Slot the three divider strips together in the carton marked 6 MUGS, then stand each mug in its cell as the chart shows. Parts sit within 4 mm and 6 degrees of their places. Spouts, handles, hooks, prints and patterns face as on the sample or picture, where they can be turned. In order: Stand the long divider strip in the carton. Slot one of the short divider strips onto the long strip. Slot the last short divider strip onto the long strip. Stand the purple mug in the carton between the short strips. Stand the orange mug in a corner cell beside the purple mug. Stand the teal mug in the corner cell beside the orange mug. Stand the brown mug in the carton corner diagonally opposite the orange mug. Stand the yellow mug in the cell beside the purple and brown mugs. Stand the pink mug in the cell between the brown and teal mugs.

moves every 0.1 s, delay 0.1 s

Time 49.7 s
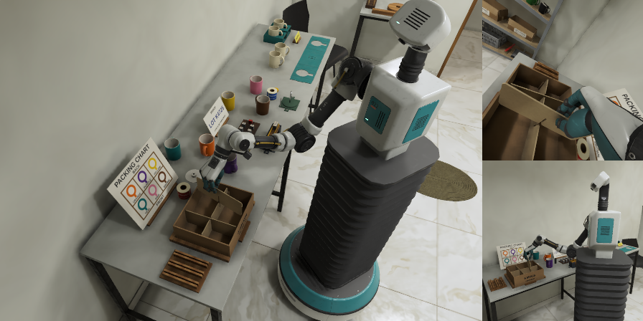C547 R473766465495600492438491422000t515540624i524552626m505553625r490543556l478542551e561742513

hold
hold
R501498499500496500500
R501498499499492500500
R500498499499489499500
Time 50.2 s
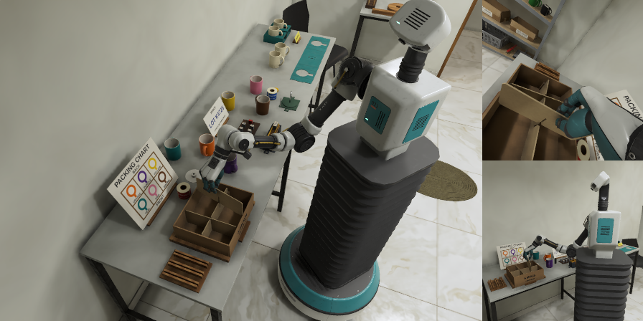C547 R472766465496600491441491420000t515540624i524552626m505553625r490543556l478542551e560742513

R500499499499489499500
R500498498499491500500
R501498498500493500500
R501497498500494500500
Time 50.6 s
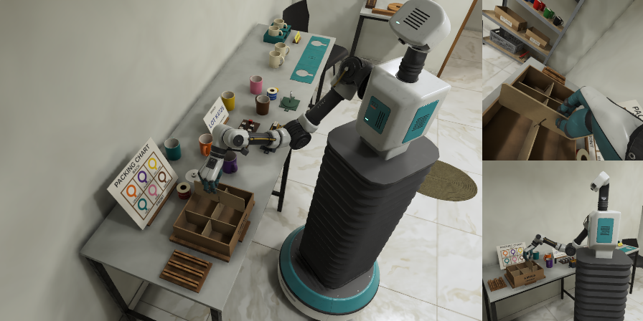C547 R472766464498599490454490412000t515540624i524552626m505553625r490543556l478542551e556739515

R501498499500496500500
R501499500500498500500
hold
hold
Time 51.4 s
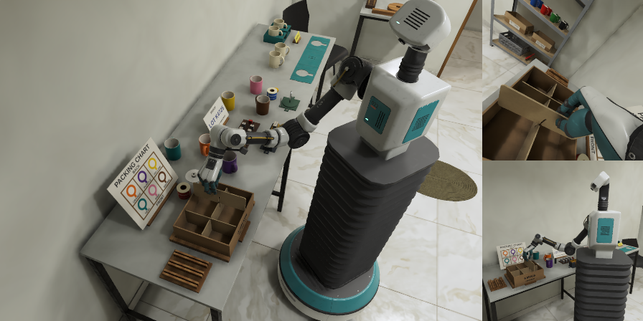C547 R472767464499599490458490410000t514540624i524551626m506553625r490543556l478542551e555738515

R501504500
R502505500
R502504500
R502505500
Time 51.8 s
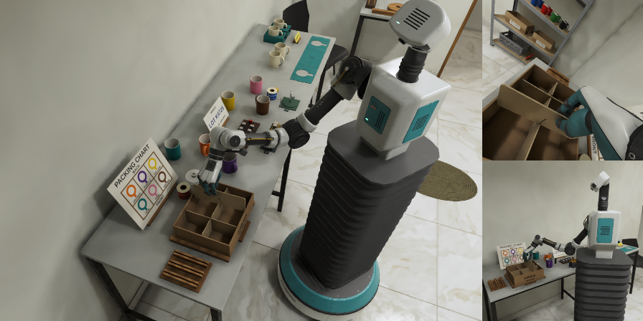C547 R472769464499599489458490410000t514540624i524551626m506553625r490543556l478542551e555738515

R502506499
R502507499
R502507500
R502506500
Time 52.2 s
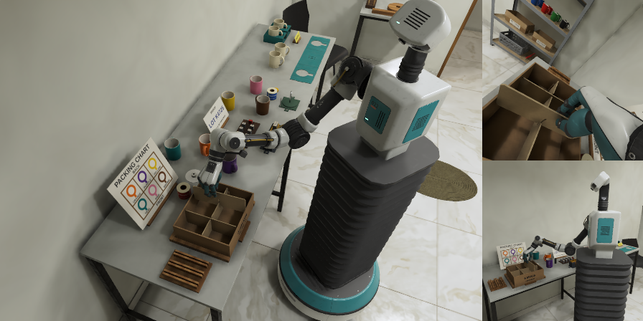C547 R472772464499599489458490410000t514540624i524551626m506553625r490543556l478542551e555739515

R502506500
R502506499
R502506499
R503506499
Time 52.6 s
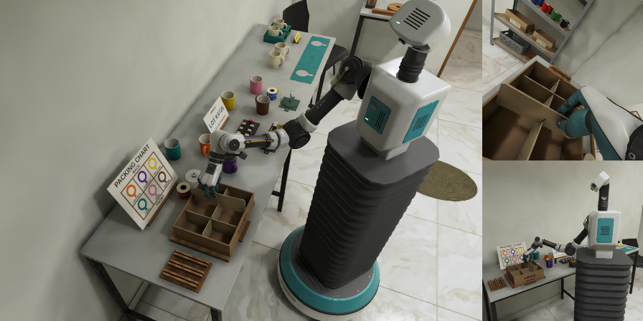C547 R472774464499599489458490410000t514540624i524551626m506553625r490543556l478542551e555739515

R503508500
R502508500t504519492i497489495
R502507500
R502507500
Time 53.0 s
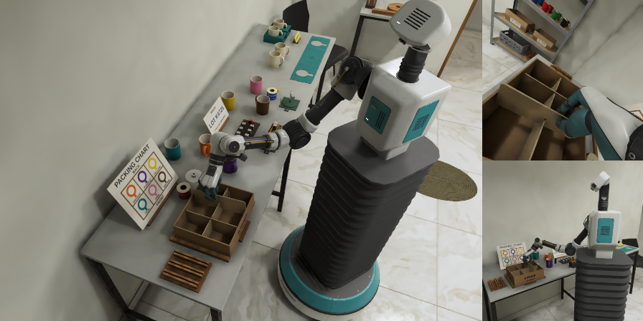C547 R472776464499599489458490410000t515540624i524551626m506553625r490543556l478542551e556739515

R502507500
R501506500
R502507500
R501508499
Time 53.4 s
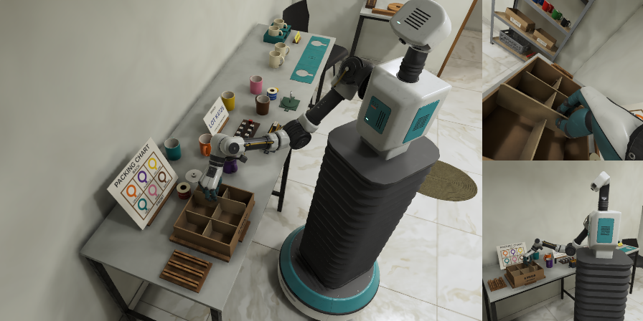C547 R472779464499599489458490410000t515540624i525551626m506553625r490543556l478542551e556739515

R501507499
R501506500
R502506500
R502507500
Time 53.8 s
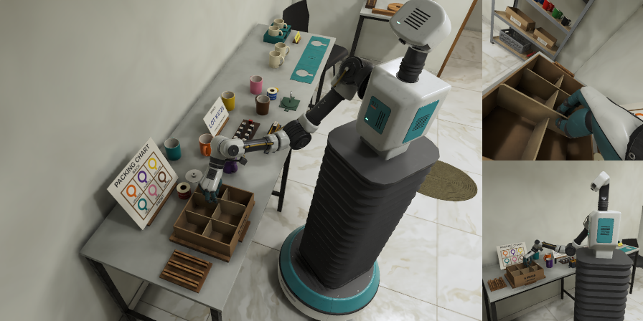C547 R472781464499599489458490410000t515540624i525551626m506553625r490543556l478542551e556739514

R501507500
R501506500
R501505500
R502506500
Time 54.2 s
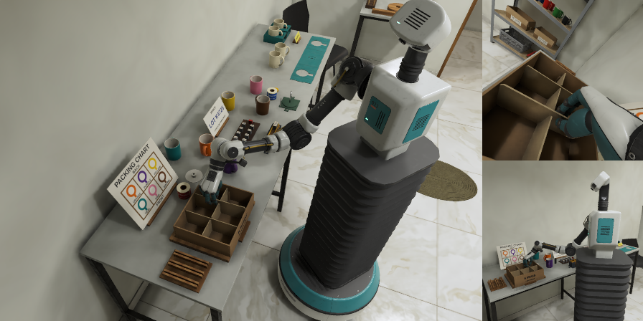C547 R472784464499599490458490410000t515540624i525551626m506553625r490543556l478542551e556739514

R502506500
R502506499
R501505499
R501503500
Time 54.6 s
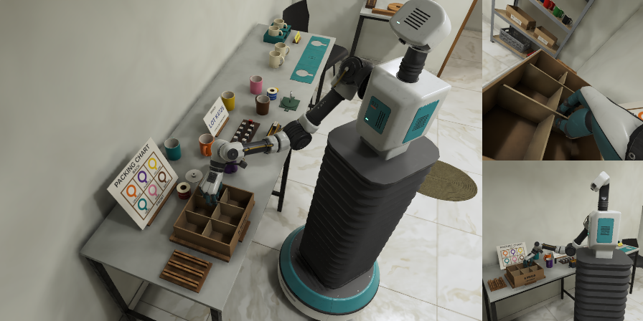C547 R472786464499599489458490410000t515540624i525551626m506553625r490543556l478542551e557739514

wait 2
Rt502510497i498494498m500496498
R501503500t499500500i500499500m500499500
Rt500498500i500502500m500502500
R501503500t500496500i500504500m500504500
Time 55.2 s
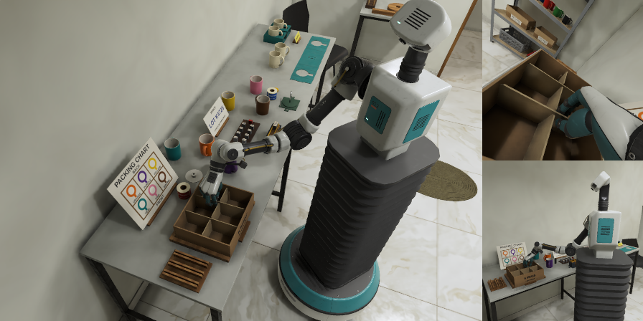C547 R472786464499599489458490410000t515538624i525552626m506554625r490543556l478542551e556739514

Rt501493500i500511500m500508500r500499502l500499501
R501497500t500492500i499511499r500500504l501498505
R502489500t500496500i499507499r500499503l500499503
R502480500i499501500r500498506l501498505
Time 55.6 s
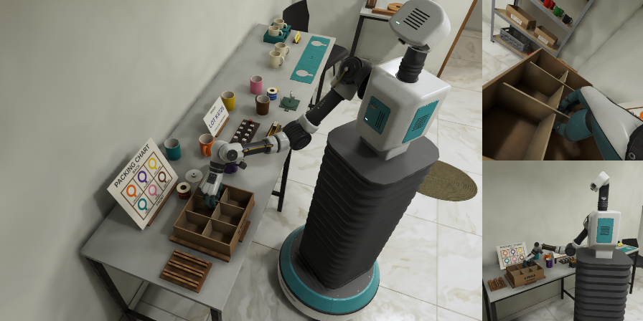C547 R472787464499599490458490410016t515531624i524562625m506562625r490542559l478541554e556739514

R501468500t500501500r500498505l500500503
R502461502501502500500r500499505
R506464514501511500500r500500502l500500502
R511474527502520500500r500500502
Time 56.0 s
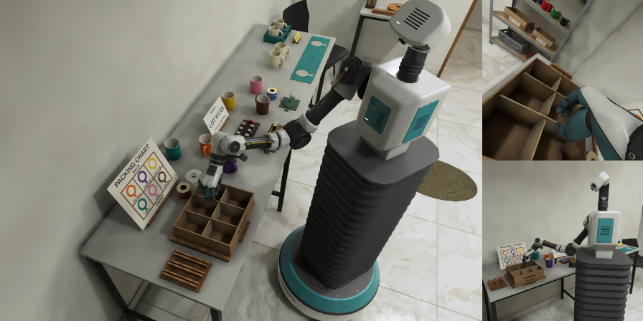C547 R472774465498600490455491411016t515531624i524562626m506562625r490540565l478540557e556739515

R514486536502526499500
R514494539502529499500
R514499540503530498500l501500501
R514499540503530498500
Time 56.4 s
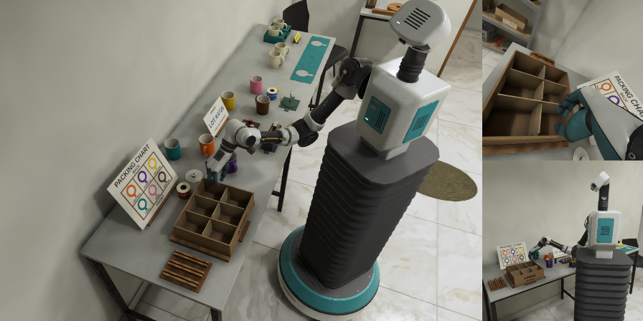C547 R477769481497600494425493434016t515531624i524562626m506562625r490540566l478540559e566746524

R513498539502530498500l501499501
R514499540502530498500
R514499540502530498500
R513499540502529497500
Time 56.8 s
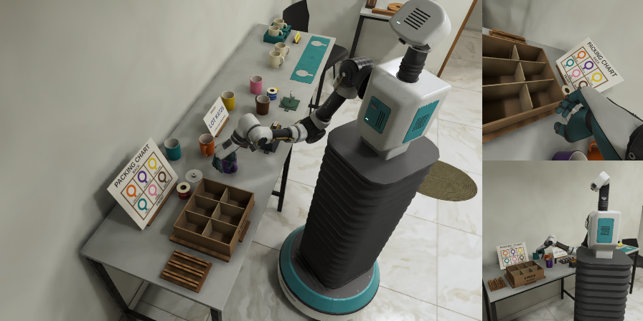C547 R483769498498600498404497472016t515531624i524562626m506562625r490540566l479539560e576749533

R513499539501529497500
R513499539501529497500
R512499536501527497500
R510499531501524497500
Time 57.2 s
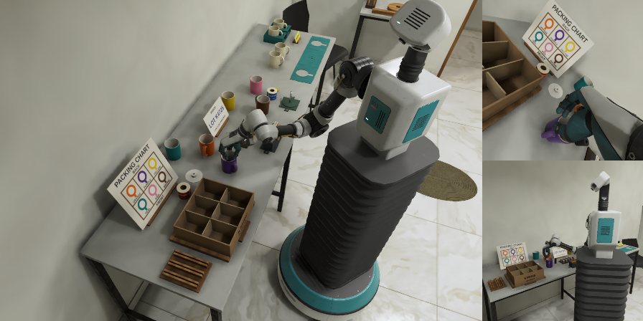C547 R488769515501600499401501513016t515531624i524562626m506562625r490540566l479539560e581749542

R508499523501518498500
R505499515501511499500
R503499507501505499500
R501498501500502500500
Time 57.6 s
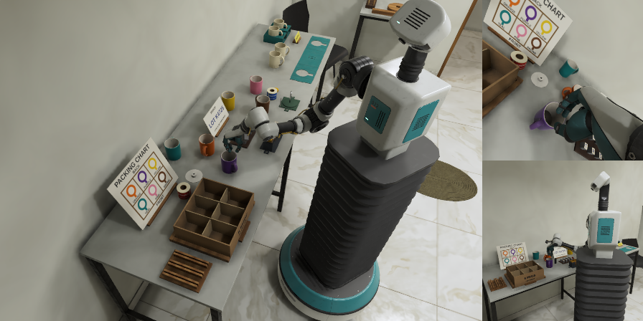C547 R491769524503600499407503535016t515531624i524562626m506562625r490540566l479539560e582747548

hold
hold
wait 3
R500500498
hold
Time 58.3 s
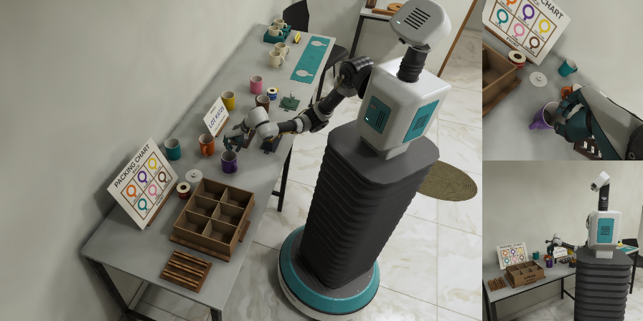C547 R491769524503600499407503536016t515531624i524562626m506562625r490540566l479539560e582747548

R500499499
hold
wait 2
R501503499t500495500i500505500m500505500
R501509498
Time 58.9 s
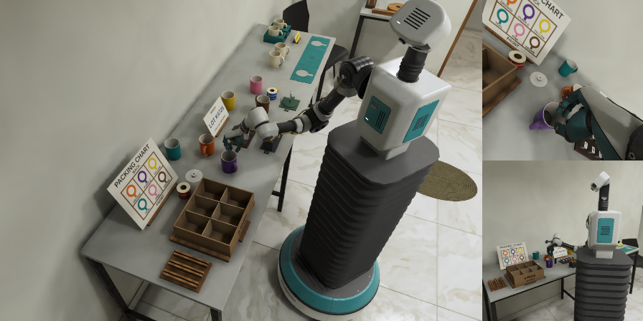C547 R491769524503600499407503536016t515531624i524562626m506562625r490540566l479539560e582747548

R501515498
R501517498500501499500
R501515498
R501510499
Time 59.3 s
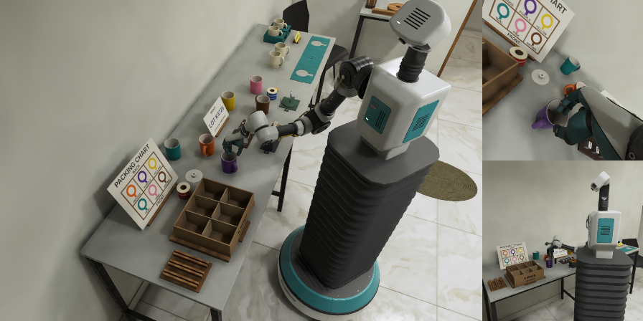C547 R491775523504600499407504537025t515527624i524567626m506567625r490540566l479539560e584748546

R501505499
hold
hold
hold
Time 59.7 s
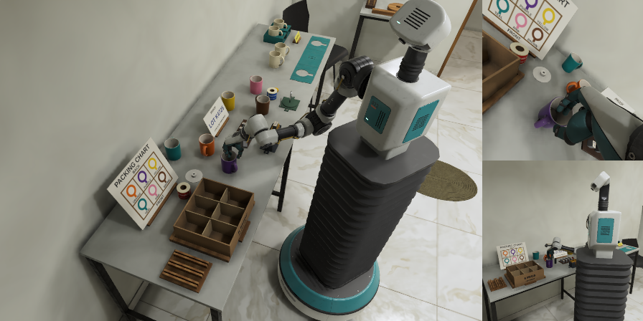C547 R491778523504600499407504537025t515527624i524567626m506567625r490540566l479539560e585749545

R501500499
R501502499500500501500
R501504499
R501504499
R500504499
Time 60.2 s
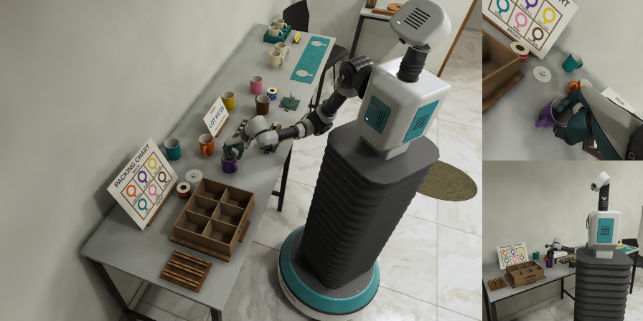C547 R492780523503600499407503537025t515527624i524567626m506567625r490540566l479539560e586749545

R500505499
R500505499
R501504499
R501504499
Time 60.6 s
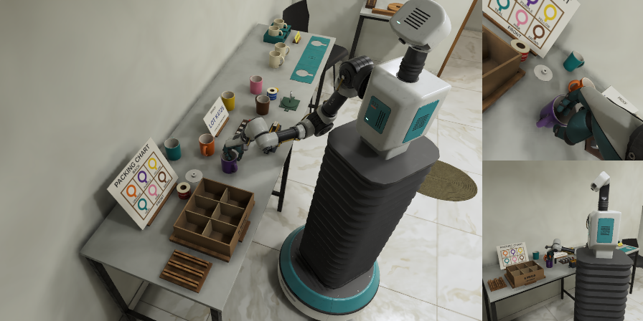C547 R491783523503600499407503537025t515527624i524567626m506567625r490540566l479539560e586749545

R500504500
R500504500
R500504499
R501503499
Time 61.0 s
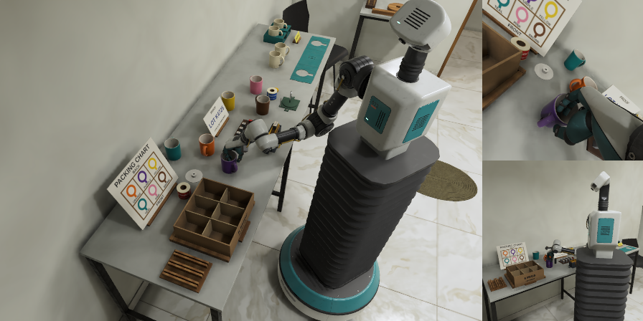C547 R491785523503600499407503537025t515527624i524567626m506567625r490540566l479539560e587750545

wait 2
R500499499
hold
Rt501507500i497494499m498492500
Rt502516499i497484495m498484493
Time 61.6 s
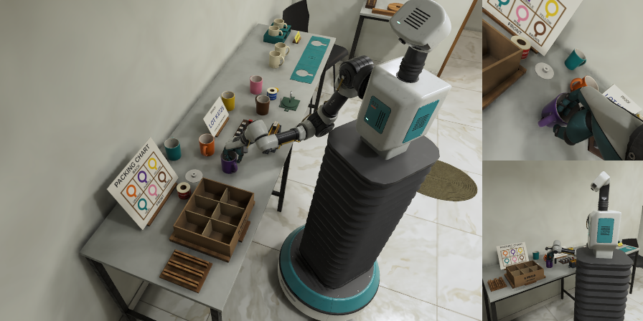C547 R491786523503600499407503537025t515527624i524567626m506567625r490540566l479539560e587750544

Rt502515499i498484495m499484493
Rt502515498i499484493m500485491
Rt502518496i499485492m501486490
Rt502524493i499485492m501487490
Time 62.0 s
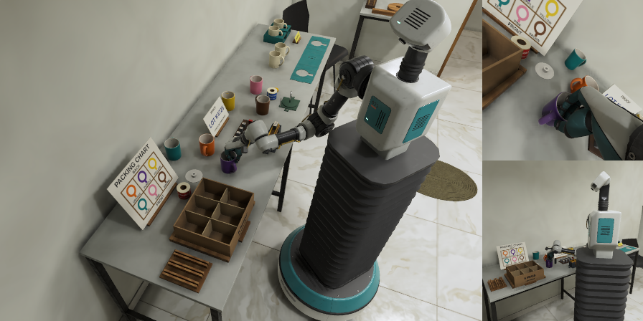C547 R492786523503600499407503537001t516536625i521552622m504551619r490540566l479539560e587750544

Rt502530488i499485491
Rt500532486
Rt499532486
Rt498533484
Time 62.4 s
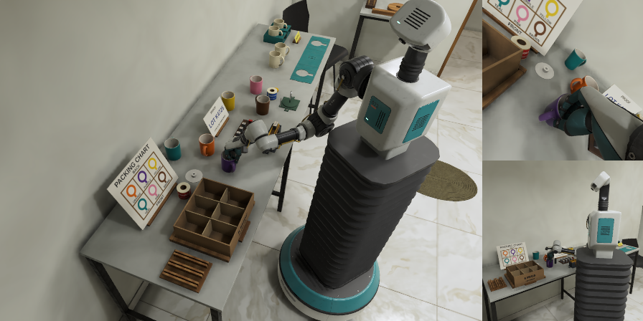C547 R491786523503600499407504537000t518536626i521551621m505548616r490540566l479539560e587750544

hold
hold
R501490499
R501480499
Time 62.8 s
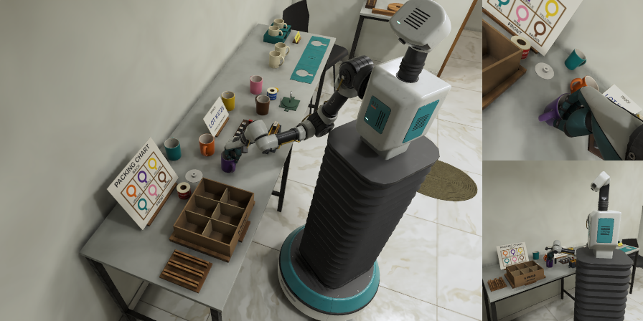C547 R492786523503600499407504537000t518536626i521551621m505548616r490540566l479539560e587750544

R500466499
R500456499
R500448498
R499447494500498500500
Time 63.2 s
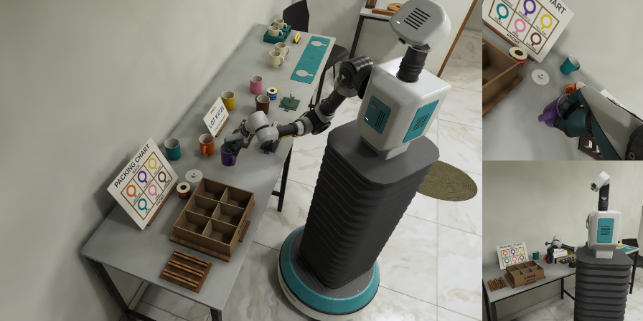C547 R491769523503600498407503537000t518536626i521552621m505549616r490540566l479539560e581748547

R493458479500493500500
R486472464500487499500
R481486453500484499500
R479494449500483499500
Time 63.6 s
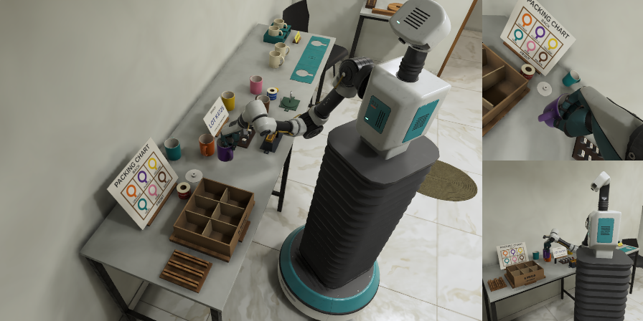C547 R487757513504600499403504525000t518536626i521552621m505549616r490540566l479539560e574747538

R479498449500482499500
R479498449500481499500
R480498450500482499500
R480497449500482499500
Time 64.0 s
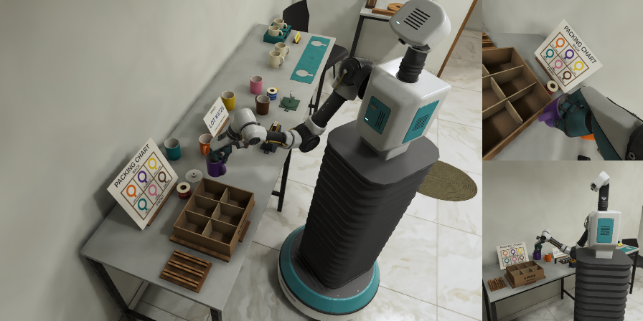C547 R477757489507600501400507496000t518536626i521552621m505549616r490540566l479539560e565744512

R481497449500482500500
R481497449499482500500
R483498454499484499500
R485497460500486500500
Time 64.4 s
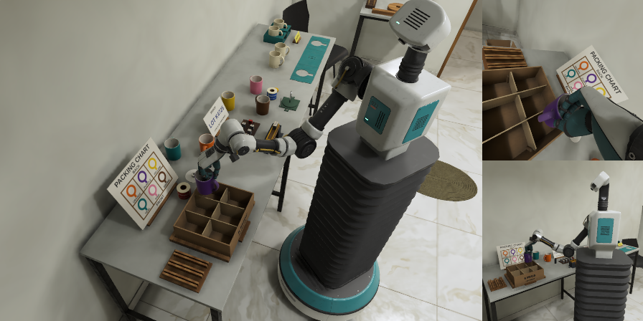C547 R469756471509600502404509473000t518536626i521552621m505549616r490540566l479539560e559738501

R489497471500489500500
R493497481500493500500
R497498491
hold
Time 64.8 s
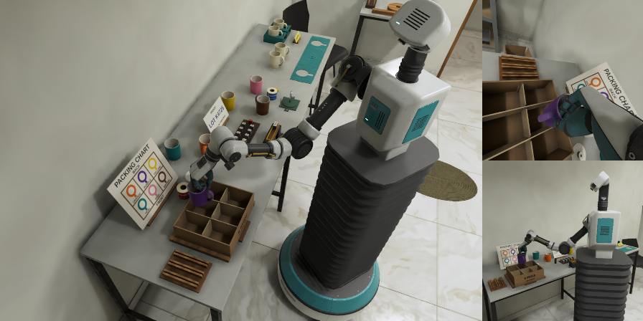C547 R464756460509599504409510460000t518536625i521552621m505549616r490540566l479539560e553731493

R502497500499500501500
hold
hold
R501500499500501502500
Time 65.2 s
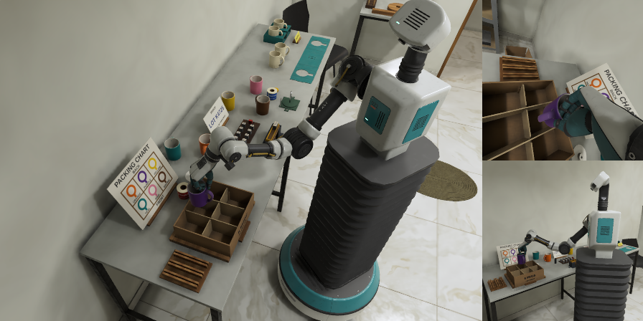C547 R465757460509600503409510459000t518536625i521552621m505549616r490540566l479539560e553731493

R502504499500502504500
R503509499500502504500
R502512499500501503500
R501512500500501502500
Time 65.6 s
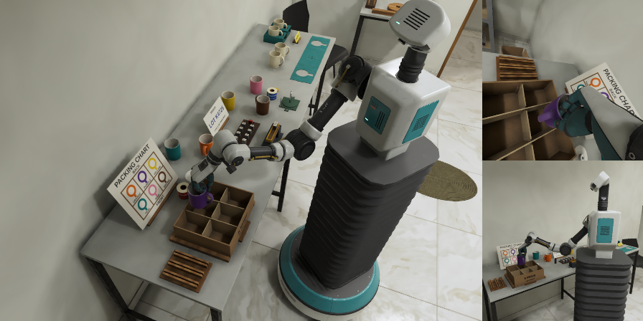C547 R465760459505600503408506461000t518536625i521552621m505549616r490540566l479539560e556733493

R501512500
R502516500
R503520499
R503523500
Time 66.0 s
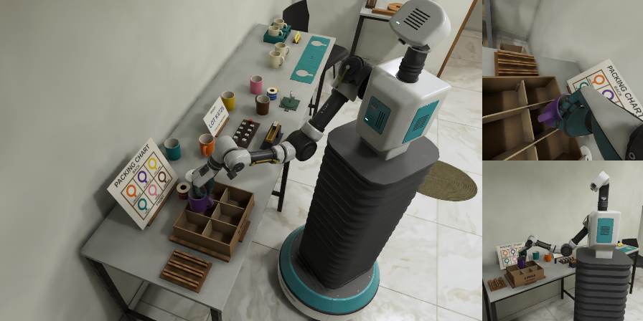C547 R465768459504600503408505462000t518536625i521552621m505549616r490540566l479539560e558735494

R502524500
R502525500
R502523500
R502518500
